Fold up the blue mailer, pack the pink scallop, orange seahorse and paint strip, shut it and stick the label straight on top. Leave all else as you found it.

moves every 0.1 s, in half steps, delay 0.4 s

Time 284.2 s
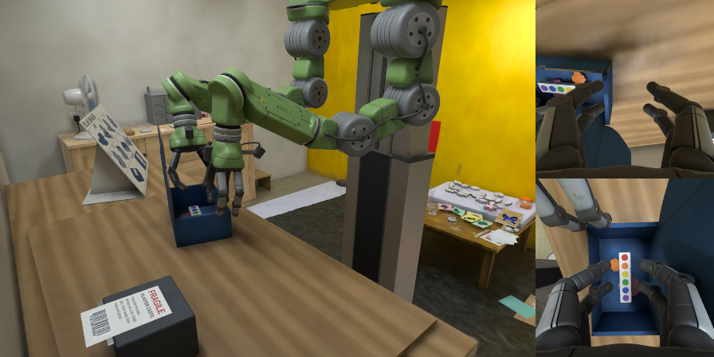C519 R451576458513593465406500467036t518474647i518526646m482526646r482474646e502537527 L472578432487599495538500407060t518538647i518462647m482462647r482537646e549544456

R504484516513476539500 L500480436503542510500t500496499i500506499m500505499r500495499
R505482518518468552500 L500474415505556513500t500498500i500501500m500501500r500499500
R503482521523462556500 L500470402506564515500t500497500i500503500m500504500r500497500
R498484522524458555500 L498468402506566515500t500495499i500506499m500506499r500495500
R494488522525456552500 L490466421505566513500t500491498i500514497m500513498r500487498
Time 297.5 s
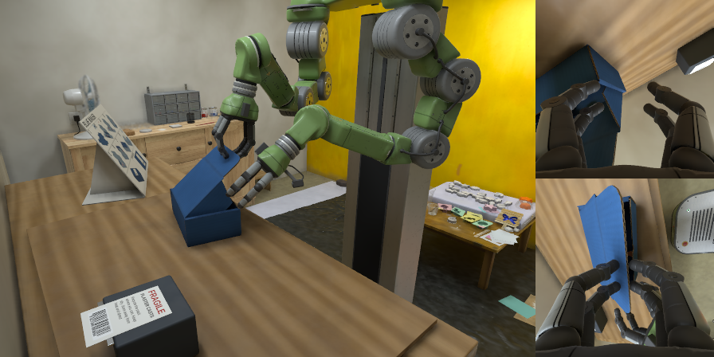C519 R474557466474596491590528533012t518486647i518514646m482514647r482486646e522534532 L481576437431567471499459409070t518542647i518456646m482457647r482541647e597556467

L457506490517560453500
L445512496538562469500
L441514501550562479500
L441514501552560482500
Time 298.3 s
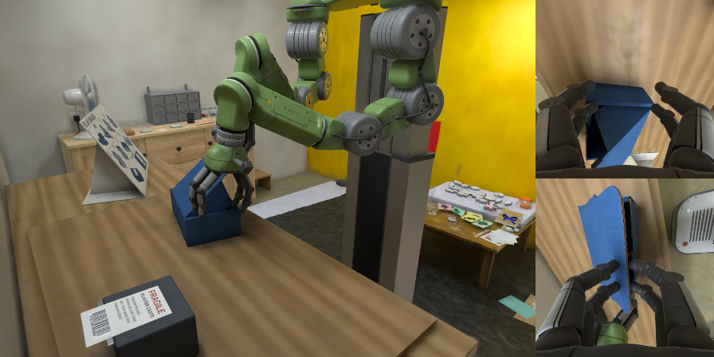C519 R474557466474596491590528533012t518486647i518514646m482514647r482486646e522534532 L469579431481598504415486449083t518550647i518451646m482451647r482550646e550542454

R510510506499500498500 L504526507
R517528506501502497500e505522504 L505526504498498501500e505514504
R526548509502502495500t500501499e510532513 Le510510506
R531562510503502494500t500502499 Lm500501502
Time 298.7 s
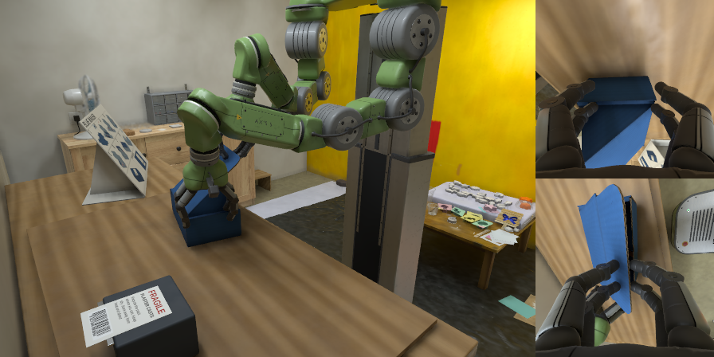C519 R474557466474596491590528533012t518486647i518514646m482514647r482486646e522534532 L462584432491596526405500468083t518550647i518451646m482450646r482550646e538537446

R531572510502502492500 Lm500501503
R528576509502502492500 L506522506m500502503
R520572507502500495500t500501500 Lm500503504
R514570504t500499501m500496499r500500501 Lr500499501
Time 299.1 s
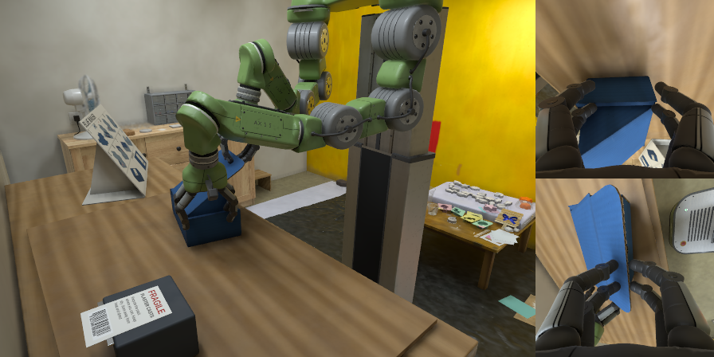C519 R478562467475596491591526532013t519484647i518514646m482514647r482485646e524538534 L462585432492596528405501468083t518550647i518451646m482449645r482550646e537536446

R507564501501500502500t500502499i500493497m500490496r500506498
R502562499498500508500t500500501i500498500m500496498r500502500
R491560496493500520500m500496498
R484560495490500531500r500501501
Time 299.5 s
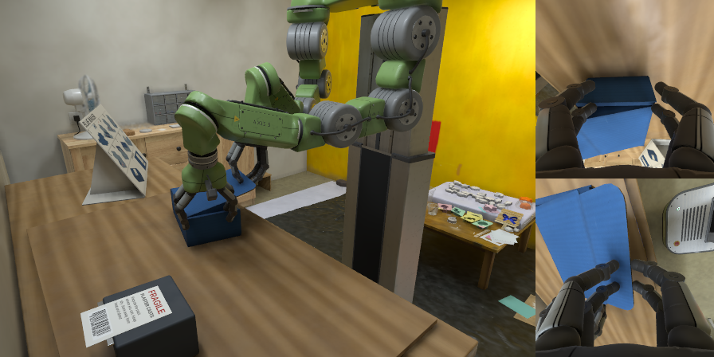C519 R483577469479598493592522531014t519486646i518516647m482518648r482484646e526544538 L462585432492596528405501468083t518550647i518451646m482449645r482550646e537536446

R478552494489500534500t500499500
R475538493489500529500
R479530496495500519500t500495502m500501501r500495503 Lr500498500
Rt500492504r500491505
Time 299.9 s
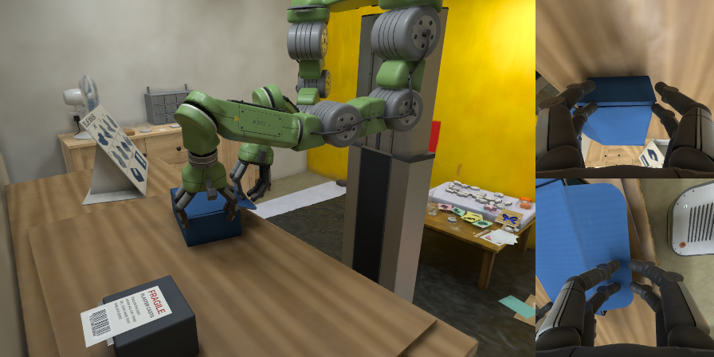C519 R484589469473596491591529531011t519486646i518513646m482514646r482486646e529551543 L462585432492596528405502468083t518550647i518451646m482450646r482550647e537535446

Rt500490505r500488506
Rt500488505r500487507 Lm500497502r500496500
Rt500487506r500485507 Lm500496502
Rt500488505r500484507
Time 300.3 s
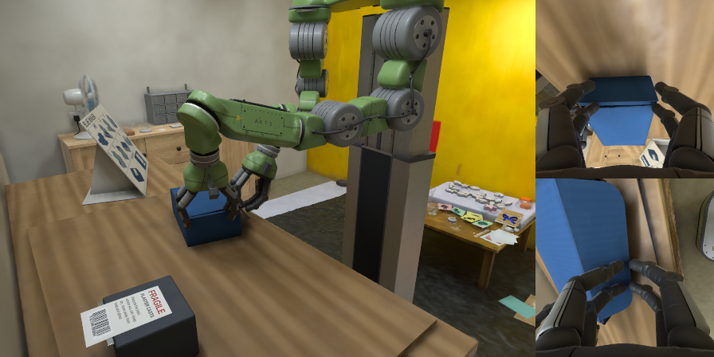C519 R481593468454587483583549528006t519492643i518514647m482514646r482494643e532557549 L463584432492596527405501468083t518550647i518451646m482453647r482551647e537536446

Rr500484506 Lm500496501r500496499
Rt499489504r500483506
R493512499505500493500r500483506 Lm500495501r500495500
R501498502505500488500r500483505 Lm500494501
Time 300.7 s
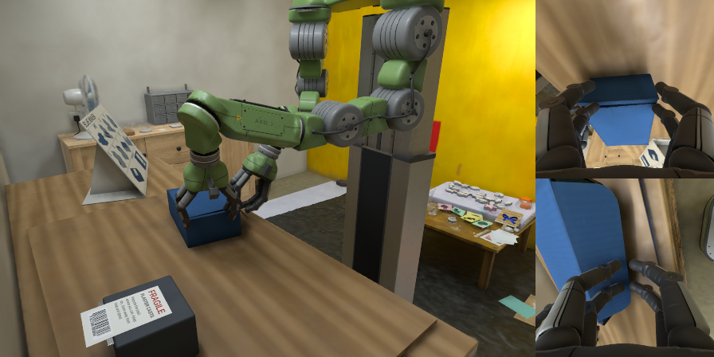C519 R480594468453586483582550528010t519488645i518514647m482515647r482492644e532557549 L463584432492596527405501468083t518550647i518451646m482453647r482551647e537536445

R505476502507500487500
R506452503505500488500t500498501 Lm500495501
R505434502502500492500t500503499
R501430502502500495500t500507497r500493501 Lr500500501
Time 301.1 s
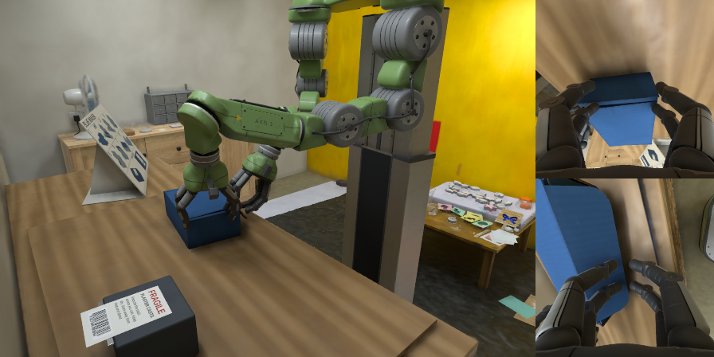C519 R481594468454587484583549528016t519482648i518514647m482515647r482487646e532557549 L463584432492596527405501468083t518550647i518451646m482452647r482550646e537536446

R496428500t500507498r500500499 Lm500498501r500501501
R489430497502502499500t500505498r500508498 Lr500501501
R486442496r500511497 Lm500498501r500502501
R489456497 Lm500498502
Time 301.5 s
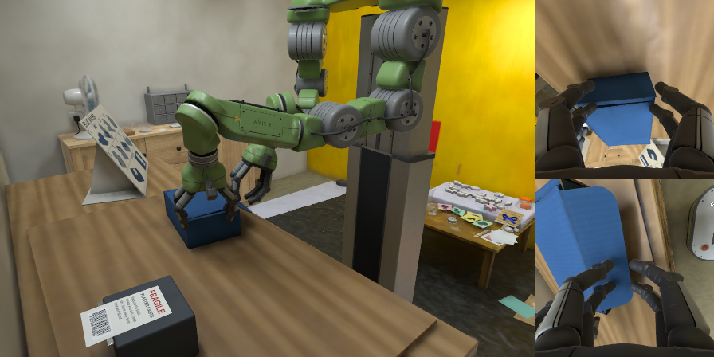C519 R483587469460591486586542530020t518478650i518514647m482515647r482475650e531554547 L462584432491596527405500468083t518550647i518451646m482448646r482547646e537536446

R493476499r500506498 Lm500499502r500502501
Lr500503501
hold
Lr500503501
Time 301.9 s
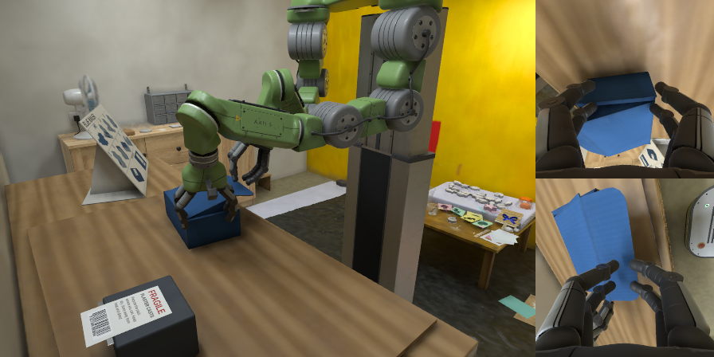C519 R481573468461591487586541529012t518486647i518514647m482515647r482480649e529549542 L462584432491596527405500468083t518550647i518451646m482449646r482548646e537536446

hold
Lr500504500
R498500501
R497500502
Lr500505500
hold
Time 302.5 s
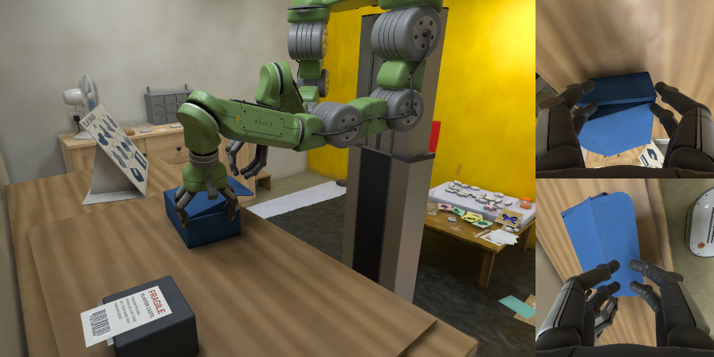C519 R480570468461591487586541529012t518486647i518514647m482515647r482485647e528547540 L462584432491596527405500468083t518550647i518451646m482450647r482548647e537536446

R498502501
hold
L504522507r500506500
L504508507
L511494508496494500500m500498501
L525482507497482502500r500501500
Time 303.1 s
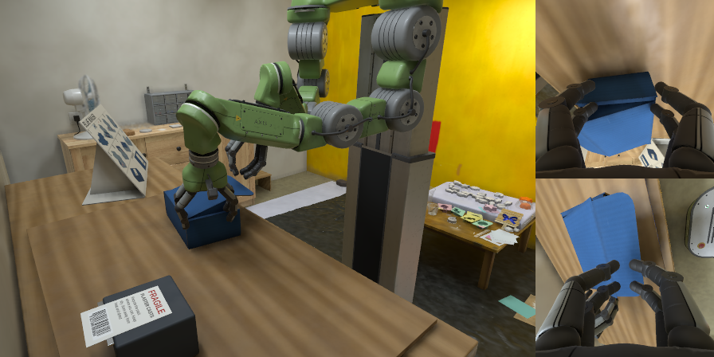C519 R480570468461591487586541529012t518486647i518514647m482515647r482485647e528547541 L462584432491596528405500468083t518550647i518451646m482450647r482549647e537536446

L535480505497474502500r500497500
L535500505498476501500m500501499
L524522505500484500500r500497500
L510534501
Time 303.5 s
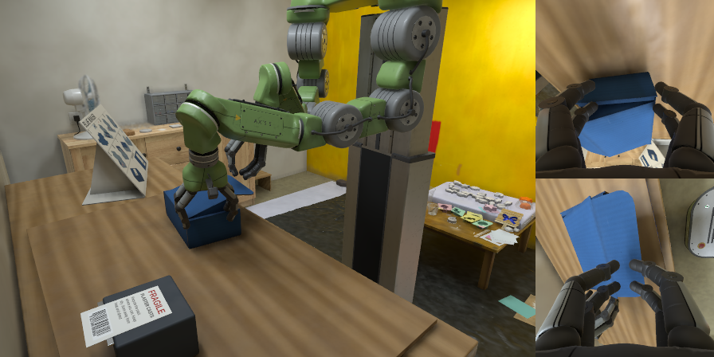C519 R480570468461591487586541529012t518486647i518514647m482515647r482485647e528547541 L463584432492596527405501467083t518550647i518451646m482449648r482553647e538536446

L500530500
L501528502m500502500
hold
Lm500504501
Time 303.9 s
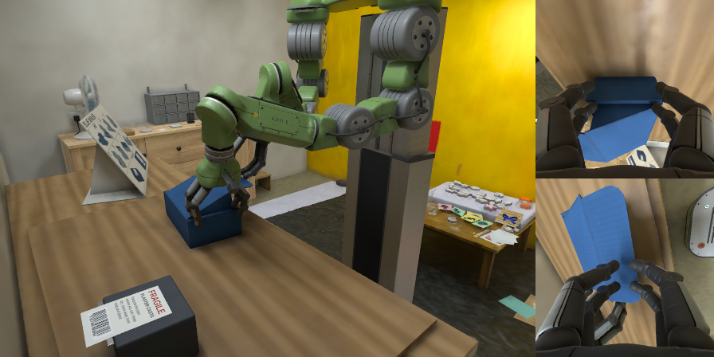C519 R480570468461591487586541529012t518486647i518514647m482515647r482485647e529547541 L469584433487596524412500453083t518550647i518451646m482450647r482551647e546538449

Lm500505501
R499500503500496500500 Lm500505502
R503502510502488499500 Lm500506502r500501502
R505506518501480497500 Lm500507502r500502502
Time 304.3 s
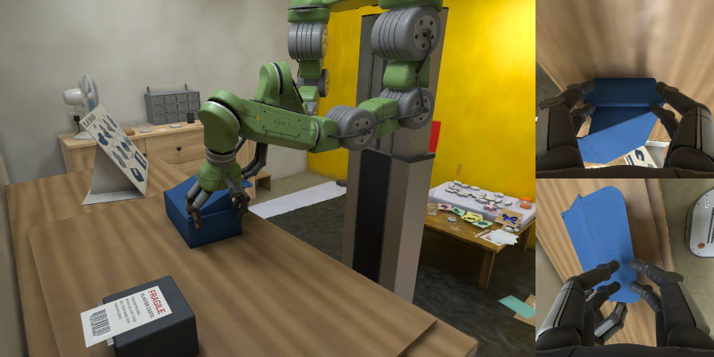C519 R480570468461591487586541529012t518486647i518514647m482515647r482485647e528547541 L469585433485596525412499452083t518550647i518451646m482447645r482549646e546539449

R507514521501474497500 Lm500507502
R506522519501476497500 Lm500508502
R500528512
R496524500 Lm500508502
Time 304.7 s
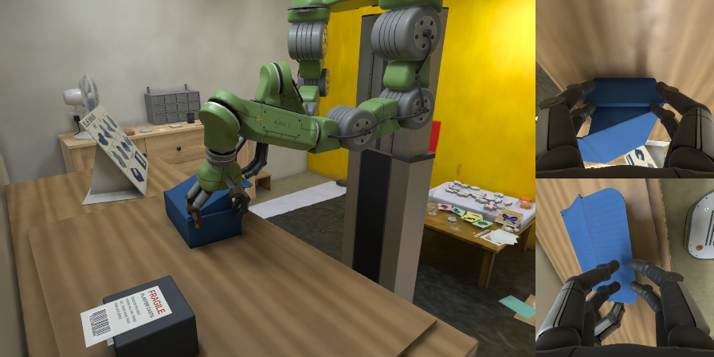C519 R481570470462591486585540534012t518486647i518514647m482515647r482485647e529548542 L469585433485596525412499452083t518550647i518451646m482447646r482549646e546539449

R495516496500500500500 Lm500508502
Lm500509502
Lr500502501
hold
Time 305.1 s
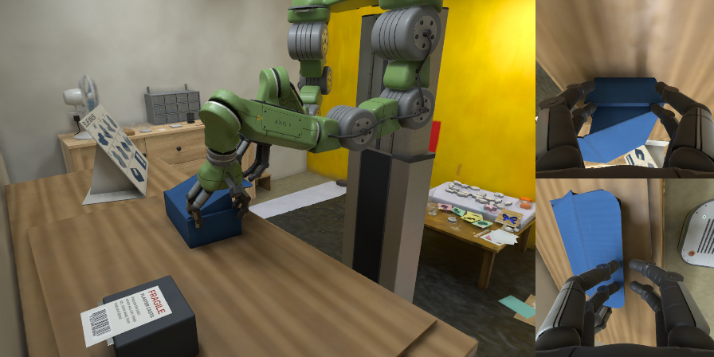C519 R482574473466592481580539545012t518486647i518514647m482515647r482485647e531550548 L469584433485596525412499452083t518550647i518451646m482448646r482550647e546539449

Lm500510502
hold
R495502496
Lm500511502
Rr500499501
Lm500511501
hold
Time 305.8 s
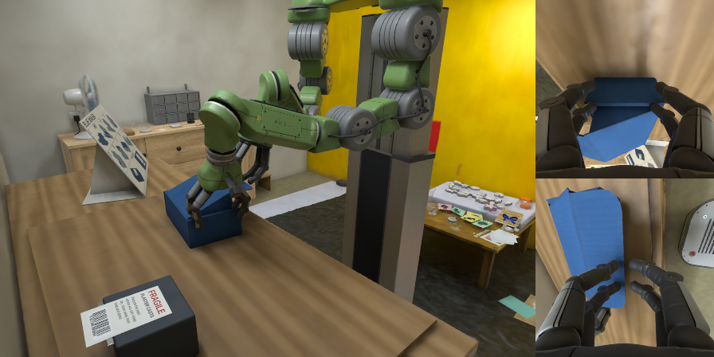C519 R482575473465592481580540545012t518486647i518514647m482515647r482486646e531551548 L469584433485596526412499453083t518550647i518451646m482448647r482550647e546539449

R496502497500500500500t500501500i500498500m500497500r500501501 Lm500511501
R496508497491500517500t500505500i500494500m500494500r500505500
R497514499482500533500r500505500 Lm500512501
R498512501483500530500t500505500i500494500m500494500r500506500
R498504501491500517500t500505500i500494500m500494500r500505500
Rt500505500i500499499m500498499r500505499
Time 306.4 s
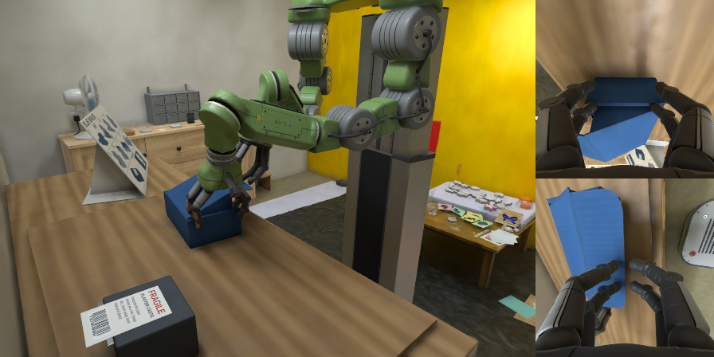C519 R482575472465592481580540545012t518486647i518514647m482515647r482487647e531551548 L469584433485596526412499453083t518550647i518451646m482449647r482550647e546539449

Rt500501499i500495498m500495498r500504498
R493504495497500506500t501504497i500491495m500490495r500508496
R490506494491500517500 Lm500512501r500500501
R484510493482500533500t500503499i500492497m500491497r500506498
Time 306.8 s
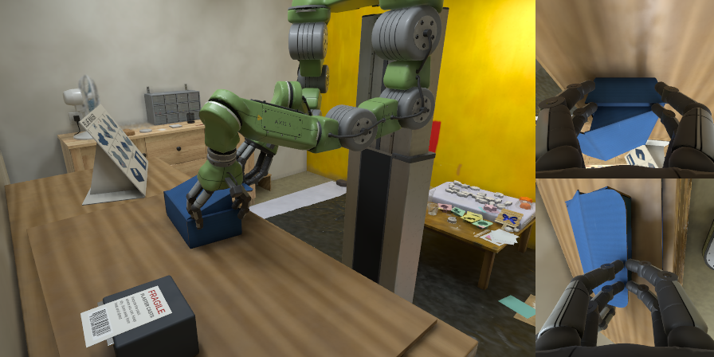C519 R482576472450582472572557540000t518492647i518508647m482509648r482492647e534556556 L469584433485596525412499453083t518550647i518451646m482450647r482551647e546539449

R477512488474500547500t500502500i500494499m500493498r500505499
R471510484472500548500 Lr500499500
R466506480478498538500i500494498
R465504478490498515500 Lr500497500
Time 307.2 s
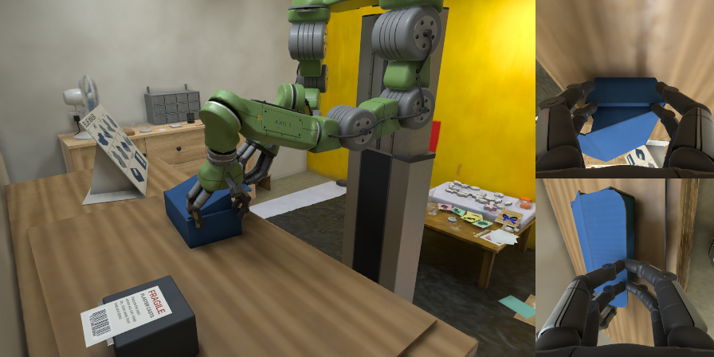C519 R481577472445578470568563538000t519494645i518507646m482507647r482495646e535557559 L469584433485596526412499453083t518550647i518451646m482450647r482551647e546539449

R465504478504500491500r500505498 Lm500508501r500496501
R465504478518502467500 Lm500507501r500495501
R465506478528502452500m500493497r500504498
R471504482527500455500 Lm500506502r500494501
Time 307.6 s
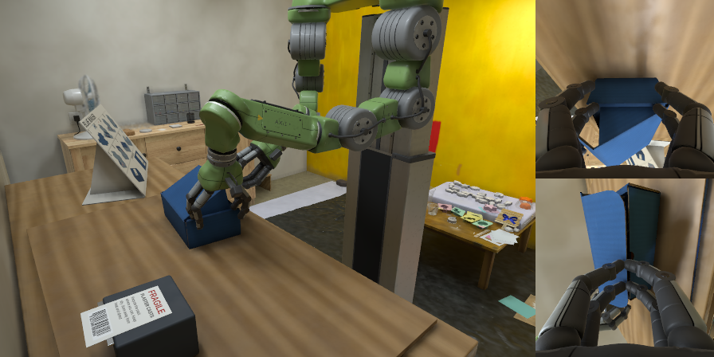C519 R476577470426553459546585526000t518493646i518506647m482507647r482495646e536561569 L469584433485596525412499453083t518550647i518451646m482453646r482553646e546539449

R476502486520498466500t500506497i500489495m500488494r500509496
R486500492512498480500t500506497i500488494m500487494r500511495 Lm500506502r500494501
R491500496t500507497i500486494m500486494r500512495
Rt500508497i500485493m500485493r500513494 Lr500494502
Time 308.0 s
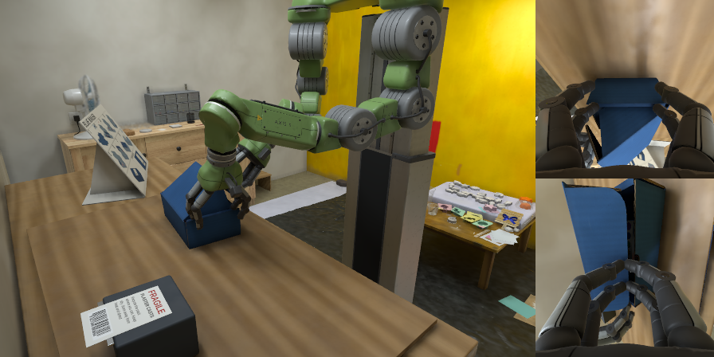C519 R471578466436568465560573533000t518494646i518506647m482507647r482495646e534560557 L469585433485596525412499453083t518550647i518451646m482452646r482553646e546539449

Rt500509496i500484492m500483492r500514493
Ri500483491m500482491r500515492 Lm500506501
R495508498503500496500t500510495i500482491m500481491r500516492 Lr500493501
R495516498503498494500t500511495i500480490m500480490r500517491 Lr500493501
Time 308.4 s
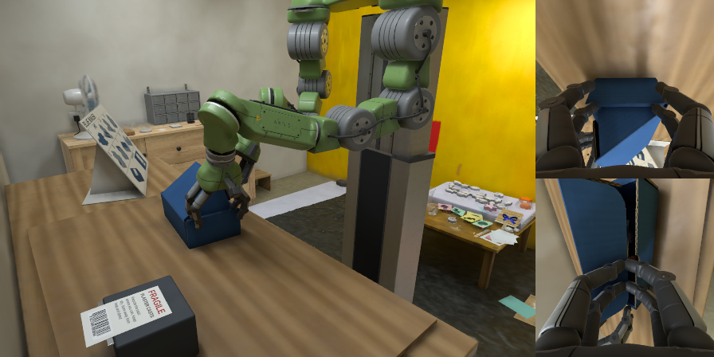C519 R468579465448580471570559539000t519495646i518506647m482507647r482496646e531557547 L469584433486596526412499453083t518550647i518451646m482451647r482551646e546539449

R497524502504498491500t500512494i500479489m500478489r500518490
R499530503506500490500t500513493i500478488m500477487r500519489 Lm500505501
R499528503507500492500t500514492i500477487m500476486r500520488 Lr500492501
R498524501505500493500t500515492i500476486m500474486r500521488
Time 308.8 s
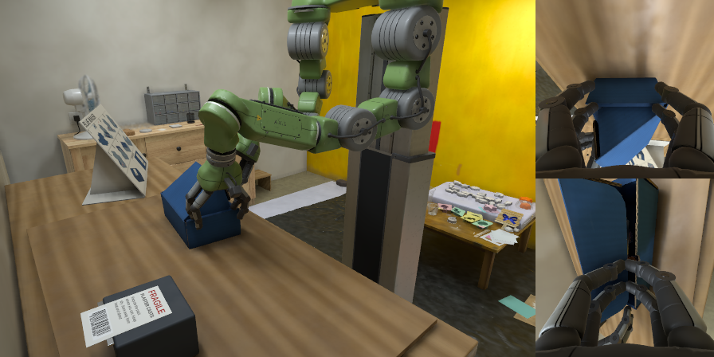C519 R468579465449581471570559540000t519495646i518506647m482507647r482496646e530557547 L469584433485596525412499453083t518550647i518451646m482451647r482551647e546539449

R503506505505500493500t500515492i500475486m500473485r500522487
R508486507506502490500t500516491i500474484m500472484r500523486 Lm500504502
R501458502511502482500t500515492i500475486m500474485r500522487 Lr500492501
R490434494517500472500t500514492i500477487m500476486r500521488 Lr500492501
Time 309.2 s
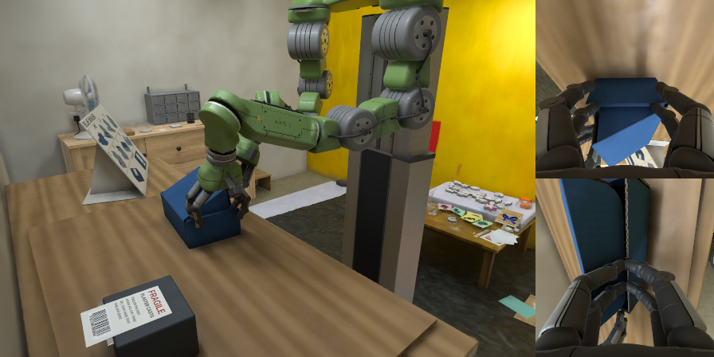C519 R469583466453584473573554542000t519495646i518505647m482507647r482497645e530557547 L469584433485596525412499453083t518550647i518451646m482451646r482551647e546539449

R469426481517500472500t500507496i500487493m500486492r500511494 Lr500492501
R449438471515500478500t500500499i500496498m500495498r500501499
R447472470511500482500t500500499i500497498m500496498 Lm500505501r500492501
R457508476509500483500t500500499
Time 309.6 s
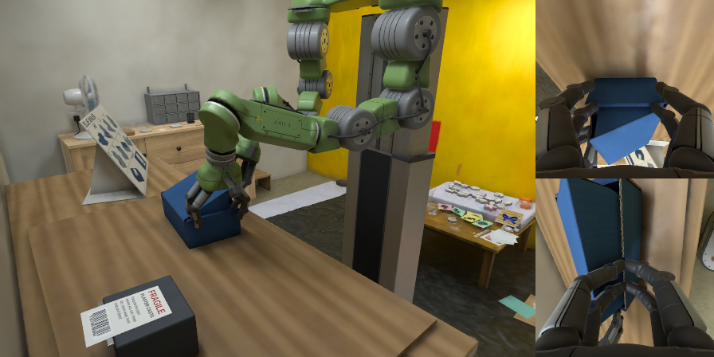C519 R471581467459588477577547544000t519495646i518505646m482506647r482497645e529555544 L468584433485596525412499453083t518550647i518451646m482450647r482550647e546539449

R480540488509500483500r500503498 L505518504497498495500
R497552499511500482500 L506508506
R507554505511500482500 L505488502498496497500
R507546505509500483500m500497498 L509466495
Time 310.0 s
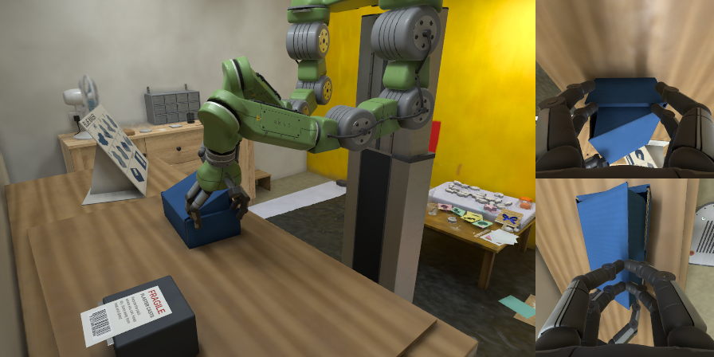C519 R463569462474596486583529548000t519493646i518506646m482507647r482494646e517543529 L468584432485596526412499453083t518550647i518451646m482450647r482550646e546539449

R507536505507500487500 L510454490497498499500m500500499r500499500
R505526504505500493500r500503499 L509460488m500497499r500505499
R505502504 L508478493m500496499r500506499
R504474503499500503500
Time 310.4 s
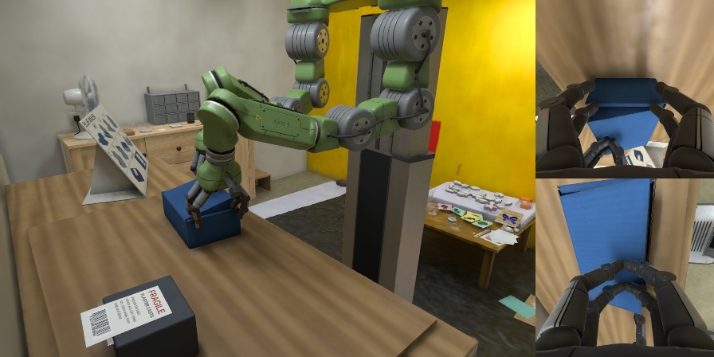C519 R461578461487599493586515549000t519492645i518506646m482506646r482493646e513541524 L469584432486596525413500451083t518550647i518451646m482453647r482546647e546538449

R501456502496500505500t500496501i500503501m500504501r500496501 L503498501r500503500
R501452502496500505500t500500501i500501501m500501501r500499501
R501466502r500500501
Ri500499500m500498500
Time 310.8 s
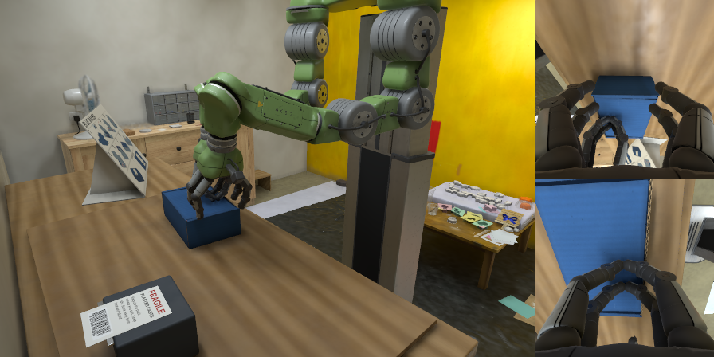C519 R462583462494600497586507550000t519492645i518505646m482506646r482493646e511541523 L470577430486596524413500450083t518550647i518451646m482452647r482547647e546534449

Rt500503500m500498500r500502500
Rt500506497i500490495m500491496r500509495
Rt500514492i500478488m500480488r500521488
Rt500518489i500472483m500474483r500527483
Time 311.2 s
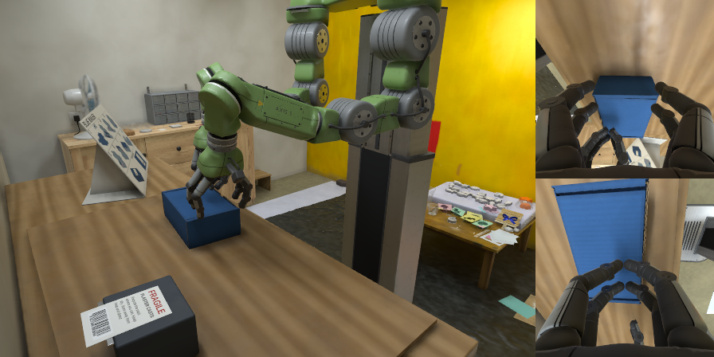C519 R462575462491599495586511550000t519491646i518507647m482508647r482492647e512538524 L470576430486596524413500450083t518550647i518451646m482451647r482550647e546534448

Rt500511494i500482491m500484491r500516491 L502498503
R506498506t500503498i500493497m500495497r500506497 L500498504
Rt500499499i500498499m500500499r500501499
R505498504t500500499m500499499r500501499
Rt500501499i500498499r500501499
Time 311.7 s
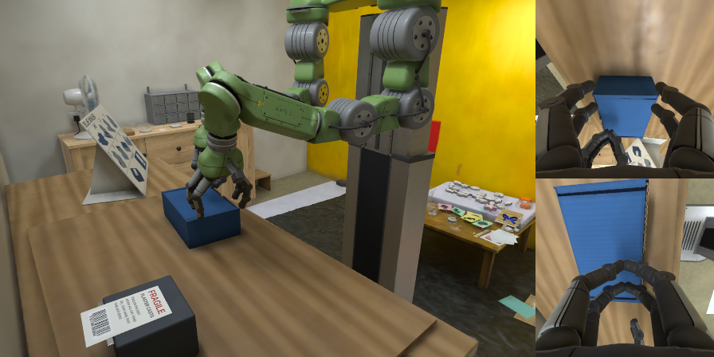C519 R462575462491599495586510550000t519494645i518504646m482505645r482495645e512538523 L470576430486596524413500450083t518550647i518451646m482451647r482550647e546534448

Ri500498499
hold
B500500496
B499500487
Rr500502499 B497499474
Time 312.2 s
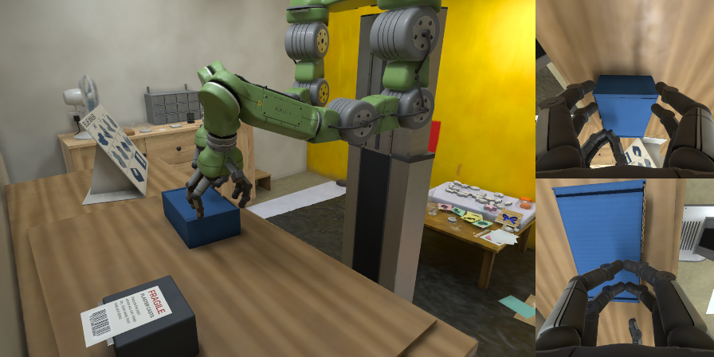C519 R463575462491599495586510550000t519492645i518505646m482507645r482493645e512538524 L470576430486596524413500450083t518550647i518451646m482451647r482550647e546534449

B495499461
Rr500503499 B493498449
B492498439
Ri500497499 B492498432
B491498425
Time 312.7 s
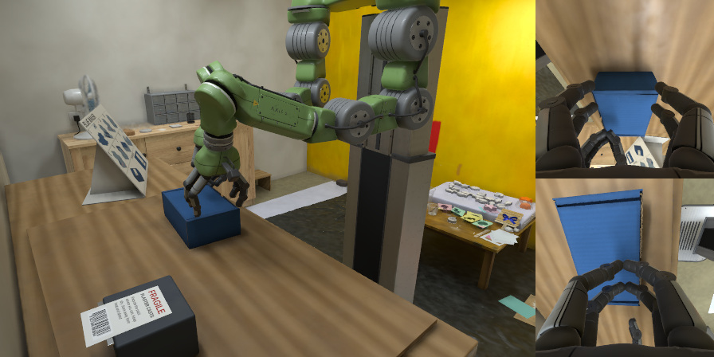C519 R461575466491599495588510547000t519492645i518505646m482507645r482493645e513538526 L467577434487596524412500453083t518550647i518451646m482451647r482550647e544534450

Rm500497500 B490498421
B490498418
Rm500497499 B490498419
Rt500502500m500497499 B490498422
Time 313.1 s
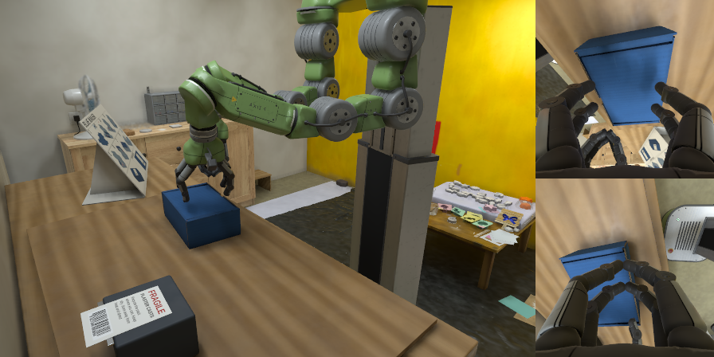C519 R457575487490599497594510532000t519492645i518505646m482507645r482493645e517538538 L458576455491596526405500468083t518550647i518451646m482451647r482550647e536534457

B491498428
Rt500503499m500497499 B492499435
B493499443
B495499454
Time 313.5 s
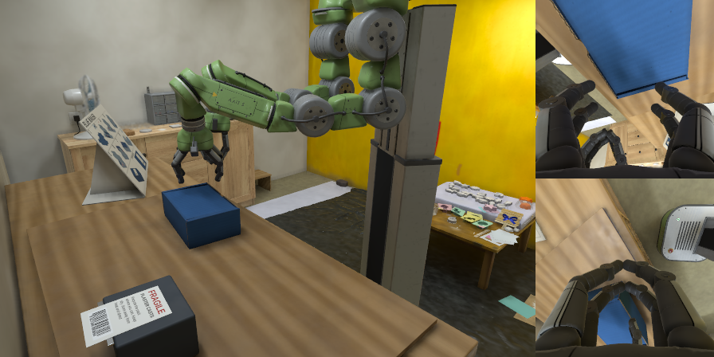C519 R456575517490599499599510509000t519492645i518505646m482507646r482493645e527538553 L450576485497596527400500491083t518550647i518451646m482451647r482550647e527534470

Rt500502499r500504499 B496499466
B498499480
B499500491
B501502491
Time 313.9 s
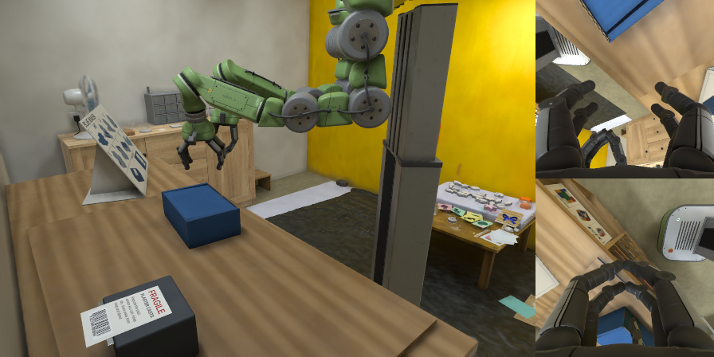C519 R461575542490599501599510490000t519492646i518505646m482506646r482493645e537538563 L449576511503596527401500510083t518550647i518451646m482451647r482550647e521534482

B501505481
B502508467
B503511454
B504513443
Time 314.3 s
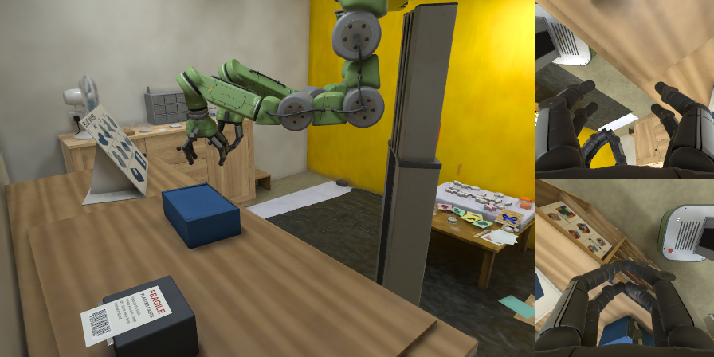C519 R464575550490599502598510484000t519492646i518505646m482507646r482494646e541538566 L449576521504596527401500517083t518550647i518451646m482451647r482550647e520534486

B504515434
B504517427
B505518422
B506519419
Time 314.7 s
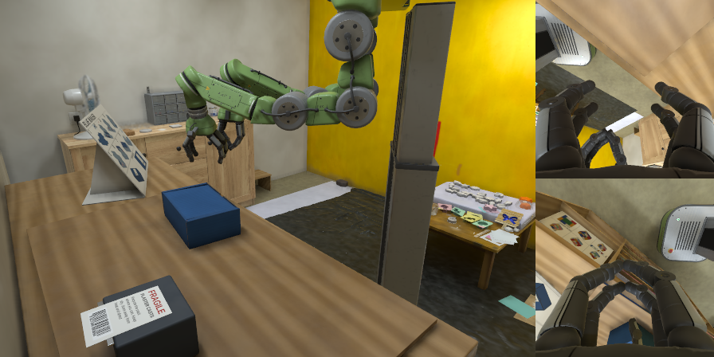C519 R465575557490599503596510476000t519492646i518505646m482507646r482494646e544538567 L448576529507596527403500525083t518550647i518451646m482451647r482550647e516534489

B506519419
Ri500496499 B506519421
B505517424
B505516430
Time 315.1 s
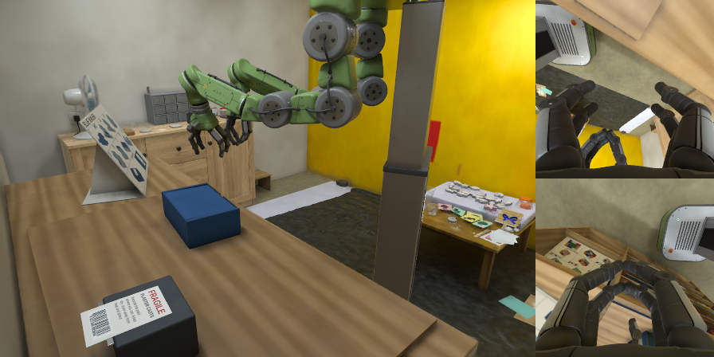C519 R471575574491599505590510457000t519492646i518505646m482507646r482494646e550538568 L449576550512596525410500544083t518550647i518451646m482451647r482550647e507534497

L504498500 B504514439
Rm500496499 B503512449
B502509461
B502506473
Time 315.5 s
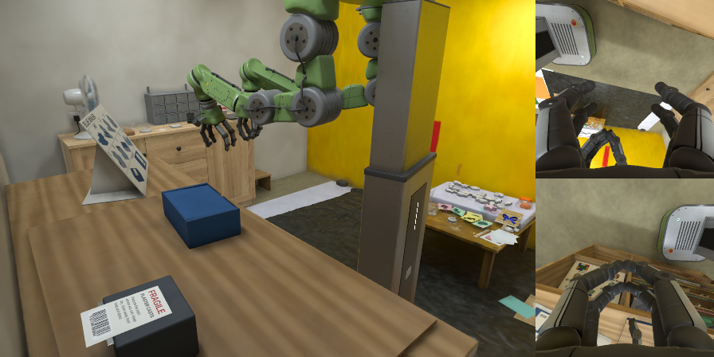C519 R481575591492599507578510438000t519492646i518505646m482507646r482494646e557538568 L454577573517596521422500563083t518550647i518451646m482451647r482550647e499534509

Rt500503499 B501503487
hold
hold
hold
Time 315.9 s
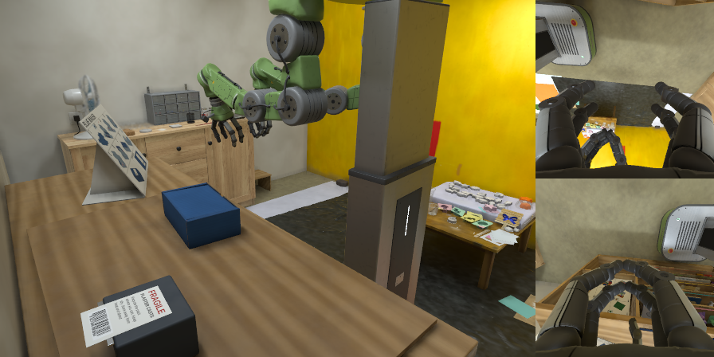C519 R491575602493599508567510427000t519492646i518505646m482506646r482493646e562538567 L461576587520596519433500574083t518550647i518451646m482451647r482550647e496534517

hold
Ri500497498
hold
hold
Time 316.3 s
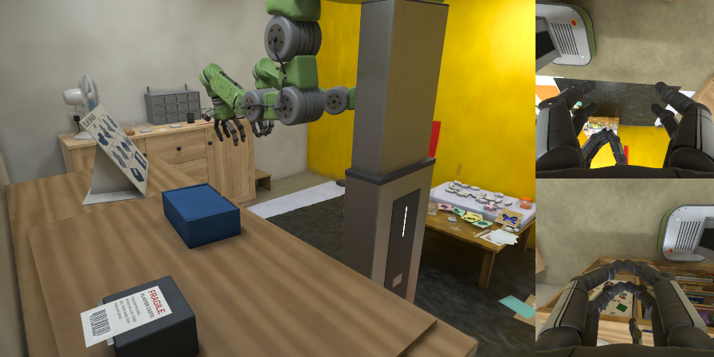C519 R492575603493599508565510425000t519492646i518505646m482506646r482493646e563538567 L463576590521596518435500576083t518550647i518451646m482451647r482550647e495534518

R502502499 L502500499
R502512499e498514501 L502512499e498514501
R503526498e498528501 L502528499e498530501
R503538498e498540501 L502538499e498540501
R502534499e498538501 L502534499e498536501
